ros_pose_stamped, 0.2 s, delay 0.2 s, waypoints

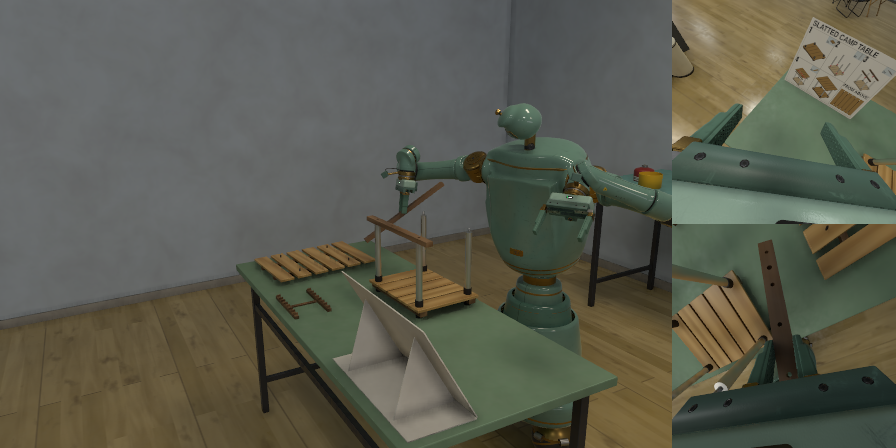R 414 -348 259, 17 3 -98, -44 -89 -10, 25. L 549 411 360, 77 16 -62, 20 -98 -1, 110. Base. Camera 1881 1243 828, -56 -78 -28, -80 59 -4
right_pose: {position: {x: 0.4137, y: -0.3478, z: 0.2586}, orientation: {x: -0.969, y: 0.230, z: -0.081, w: 0.032}}
right_gripper: {position: 0.0252}
left_pose: {position: {x: 0.5490, y: 0.4115, z: 0.3596}, orientation: {x: -0.895, y: -0.087, z: -0.436, w: 0.048}}
left_gripper: {position: 0.1100}
base: {forward: 0.0000, left: 0.0000, turn_left: 0.000}

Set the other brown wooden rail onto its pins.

right_pose: {position: {x: 0.4232, y: -0.2963, z: 0.2858}, orientation: {x: -0.988, y: 0.067, z: -0.099, w: 0.098}}
right_gripper: {position: 0.0151}
left_pose: {position: {x: 0.5498, y: 0.4114, z: 0.3593}, orientation: {x: -0.894, y: -0.087, z: -0.437, w: 0.048}}
base: {forward: 0.0001, left: 0.0002, turn_left: 0.000}
